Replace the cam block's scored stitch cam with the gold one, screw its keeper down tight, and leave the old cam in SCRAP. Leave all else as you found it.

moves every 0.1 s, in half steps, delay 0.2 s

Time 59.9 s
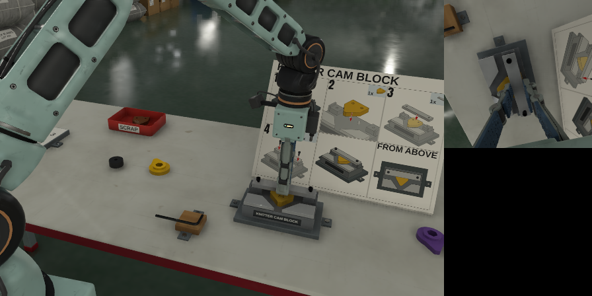C529 R537614425500600500529500596024e474503379

hold
hold
hold
R499496498
R499490498
R500480500
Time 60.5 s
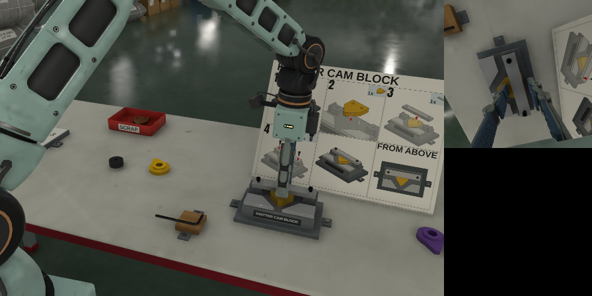C529 R537614425500600500529500596042e474503379

R501472502
R508470498500494500478
R521472493500482500500
R539480488500472500500
R555492484500464500500
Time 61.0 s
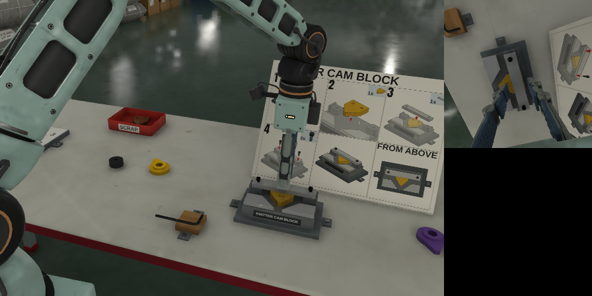C529 R538608425500600500525500597036e474502377

R555506484499464503500
R541516487499470503500
R521524493500482500500
R506526499501492497500
R500522500
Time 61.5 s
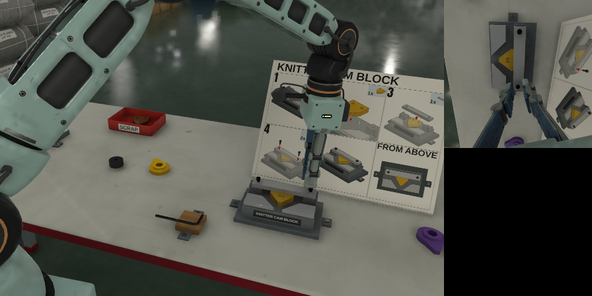C529 R550608421499600500496500600020e483507375

R500516500
R500510500
hold
R500508500
hold
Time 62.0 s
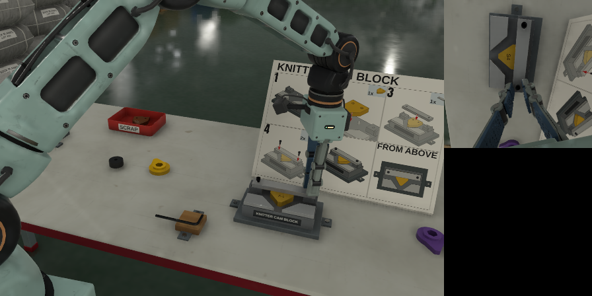C529 R550612421500600500494500600020e483508376

hold
R500502500
R500496500498502501481
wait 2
R500500500
hold
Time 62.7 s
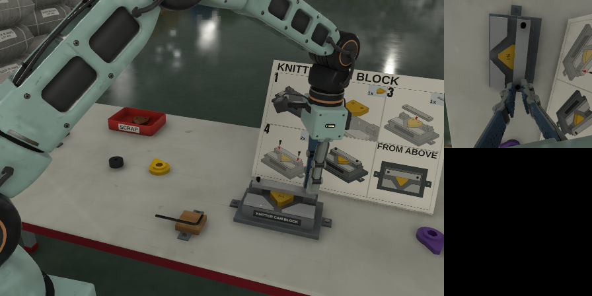C529 R550611421499600500495500600010e483508376

hold
R500500500500508500500
R500500500502548499500
R500500500501590497500e483504523
R500500500499610498500
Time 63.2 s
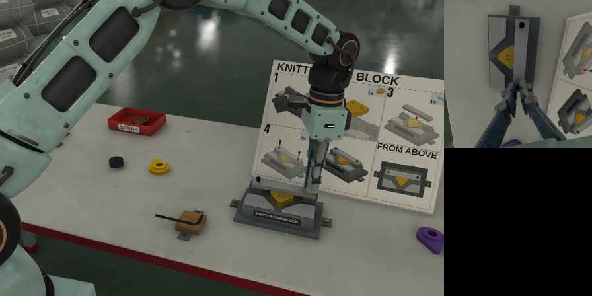C529 R550611421499600500510500599009e483508376

R501500502499614498510
R501500502499614498504
R501500502499606498500
R500500500500566500500
R499500498500522500500
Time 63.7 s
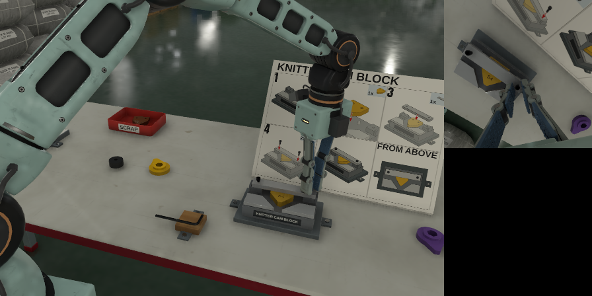C529 R551612421500600500591500541013e478510383

hold
R500500500
hold
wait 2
R495502487
R493502479
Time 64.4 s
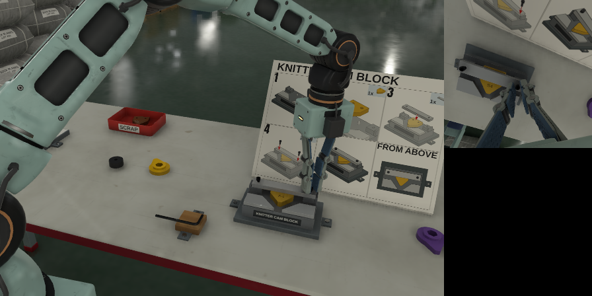C529 R551612421500600500595500532013e478510383

R509500486
R521500500
R513498525e507520517
R499500539
R485498531
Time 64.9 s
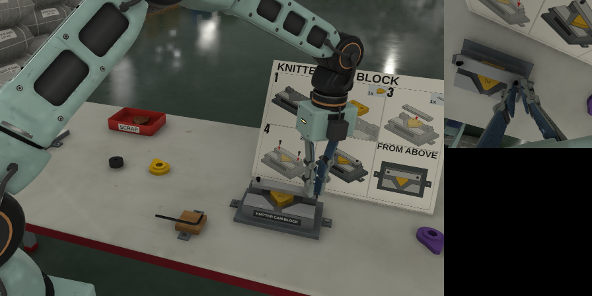C529 R552612419499600500595502532015e479511384

R479498507
R488498477
R502500462
R516500471
R522500495
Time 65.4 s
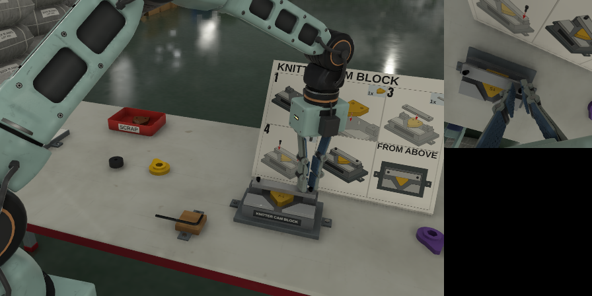C529 R550612421501600501595499532015e476508383

R513500525
R499500539
R487500530
R479500507
R488498477
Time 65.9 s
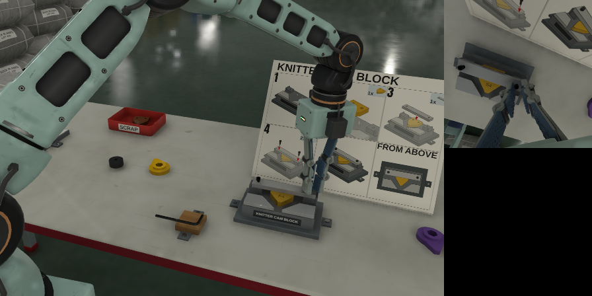C529 R550612423499600500595501532014e478511385

R502498462
R515500474
R522500495
R512500523
R499502539
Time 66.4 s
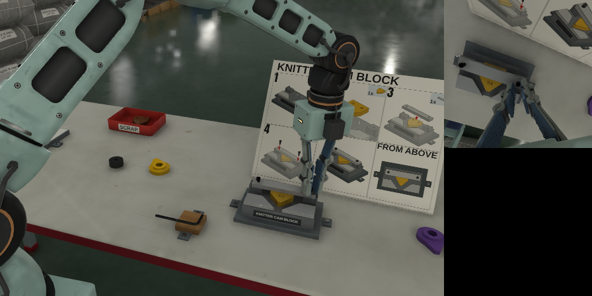C529 R552612419500600501595500532013e479510383

R485502531
R479502507
R488502477
R504500461
R516500471
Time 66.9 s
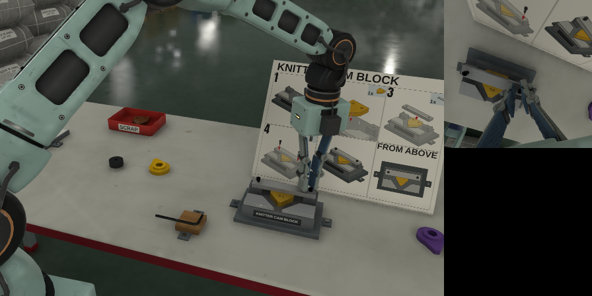C529 R549612423500600501595500532015e476509383

R523498492
R513500525e506520515
R499500539
R487500530
R480502504
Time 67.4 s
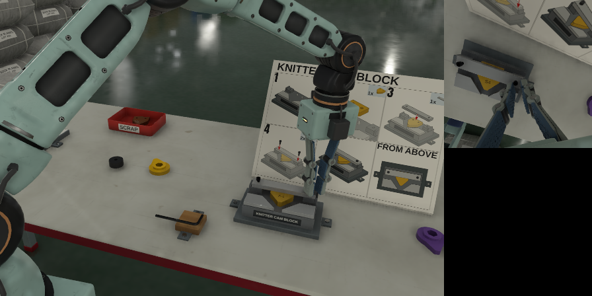C529 R551612421498600499595502532015e479512385

R488502477
R503500464
R515502474
R523500492
R514500522
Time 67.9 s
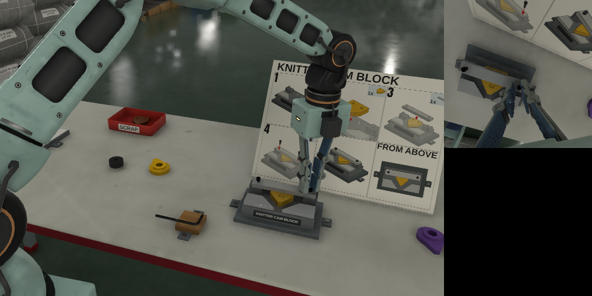C529 R550612419500600500595500532014e477509383

R498500538
R485500531
R478500510
R487502480
R503500464
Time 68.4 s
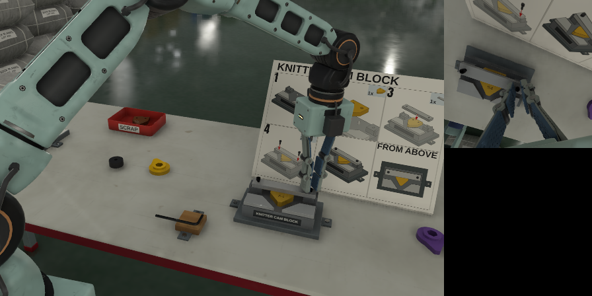C529 R549612423499600499595501532013e477510384

R516500471
R522502495
R513500525
R498500538
R484502529
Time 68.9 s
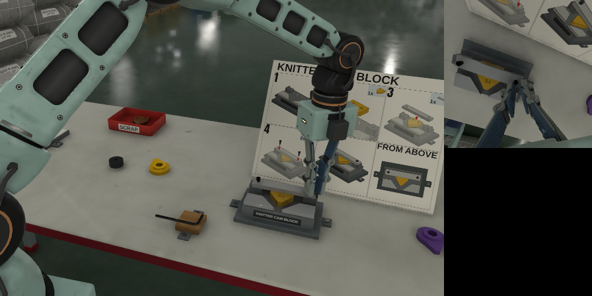C529 R552612419499600500595501532015e479511383

R477500508
R487500480
R503500464
R515502474
R522500495
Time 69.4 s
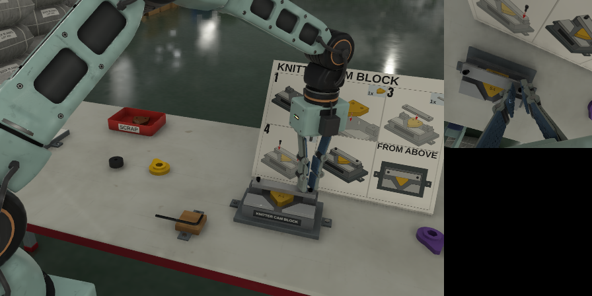C529 R550612421500600500595500532014e477508383

R514500522
R498500538
R487500530e480496513
R478500510
R488500477
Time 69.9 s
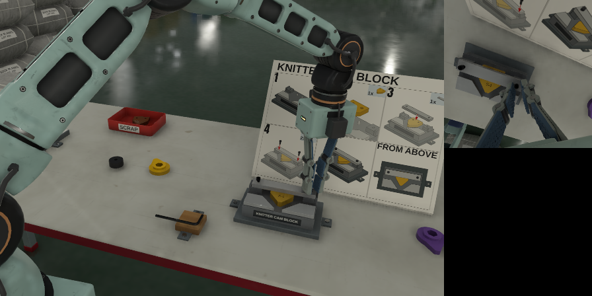C529 R551612423498600499595502532014e478511385

R502498462
R516500471
R522502495
R510500510
R493500517
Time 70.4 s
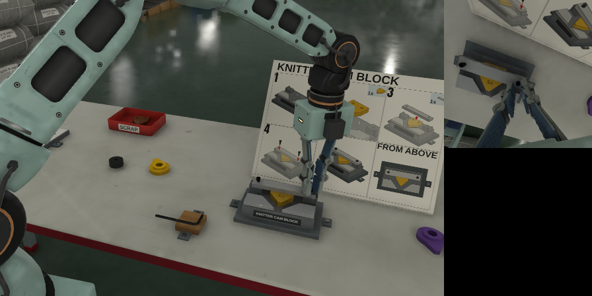C529 R552612419500600500595500532013e478510383

R492500515
R495500507
hold
hold
R500498500502550499487
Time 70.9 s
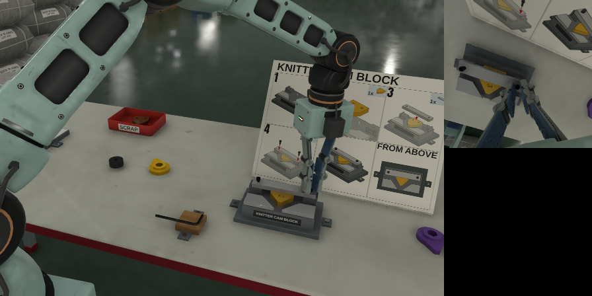C529 R551612421499600500595500532013e478510384

R501498502501598497500
R499500503499612498500
R501500502502614499500e481514528
R500498500502614499500
R501498502499614498500
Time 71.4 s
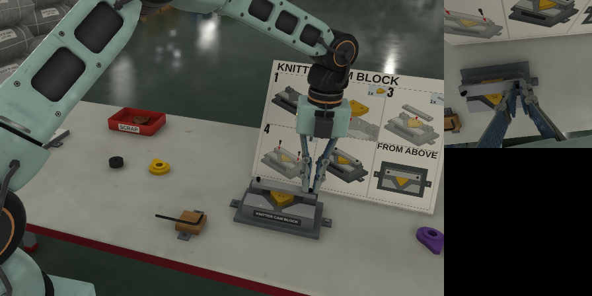C529 R551612421500600500593500464008e474512388

R499498503499614498500
R499498503501614497500
R499498503501614497500
R500500500500490500500
hold
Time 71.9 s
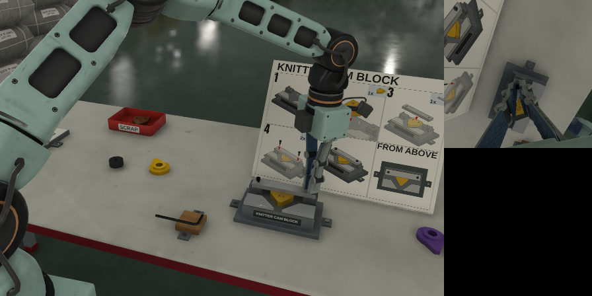C529 R551612421501600500512500401008e470516395

hold
hold
hold
R500500500500500500511
hold
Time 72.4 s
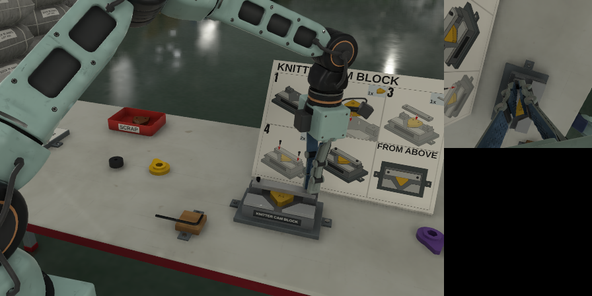C529 R551612421501600500526500404008e471514393

hold
hold
R500500500500498500500
R500490500500466500500
R498480501498428501500e503486485
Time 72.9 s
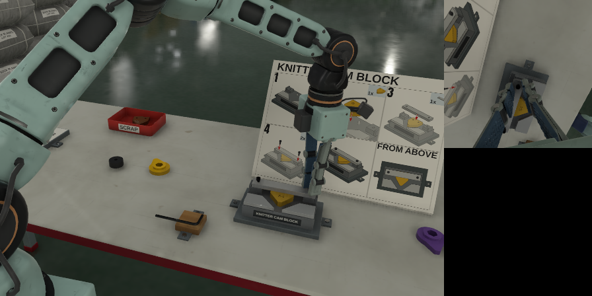C529 R551612421501600500527500404019e471514393

R488474502498410501500e498478483
R473476508499406503500e489470479
R457482512499404503500e480466479
R447494515498404501500
R440500519498404501500
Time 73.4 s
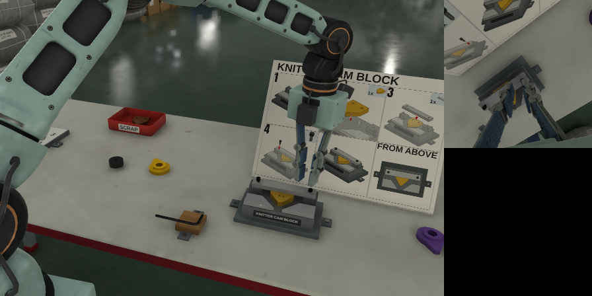C529 R545606422500600500588500453019e469507388

R440500519498406501500
R440500519499404503500
R440502519499404503500
R449508516499404503500
R463514511499404503500
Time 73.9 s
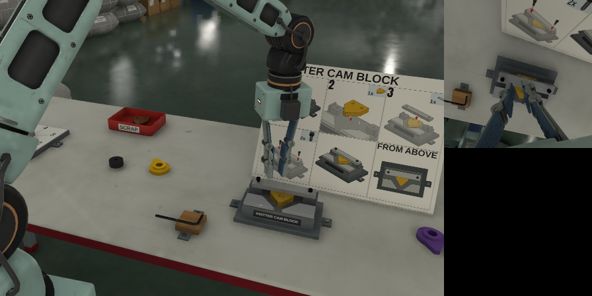C529 R528606428501600500591500542019e463499382

R480520504499406503500e506496490
R494526501501404502500
R498524501501404502500
R502516499500406500500
R500506500500438500500
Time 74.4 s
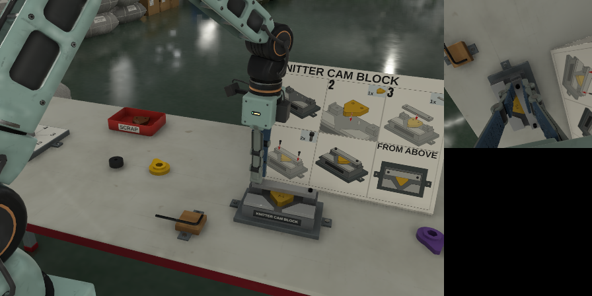C529 R523612429500600500521500598019e466498378

hold
hold
R499500498
R499496498500500500481
hold
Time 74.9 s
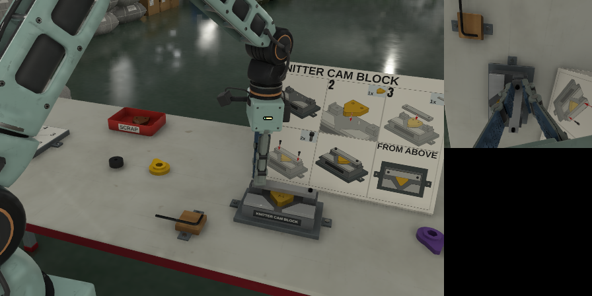C529 R523612429500600500494500600019e468498377

hold
hold
hold
hold
hold
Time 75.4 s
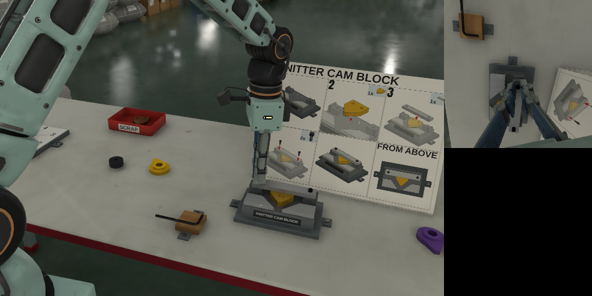C529 R523611429500600500494500600010e467497376

hold
R500498500500508500500
R500500500500550500500
R498500501500592500500
R498500501500608500500e476506527
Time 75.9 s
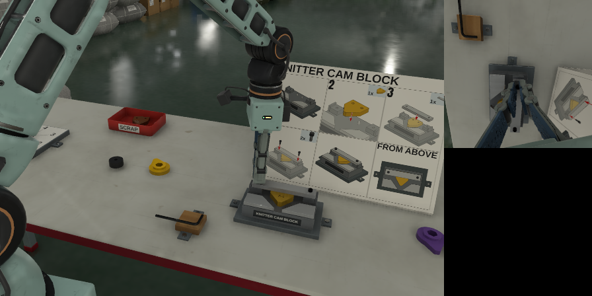C529 R523611429500600500511500599009e467498377

R498500501499614498510
R499500503499614498504
R499500503502606499500
R502500499500566500500
R499500498500522500500
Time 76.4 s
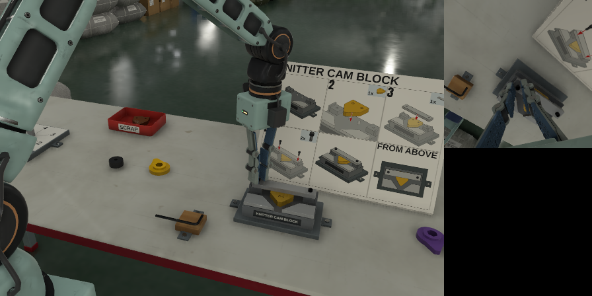C529 R523612429500600500591500541013e461499383

hold
hold
hold
hold
R496500488
R495502478
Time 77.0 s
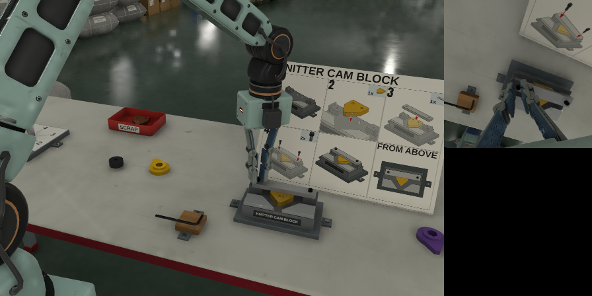C529 R523612429500600500595500532013e460499384

R508500485
R519500501
R513500525
R498500538
R486500528
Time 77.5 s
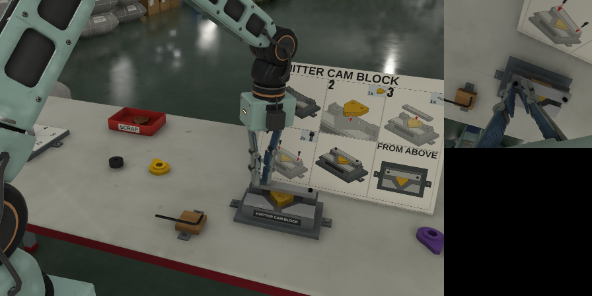C529 R524612428499600499595501532015e462500384

R478500505
R488500477
R502500462
R514500472
R522500495
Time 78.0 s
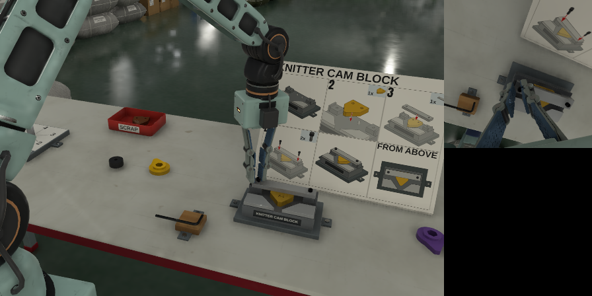C529 R523612428501600501595498532014e460498382

R513500525
R498500538
R484500529
R480500504
R488500477e484486491
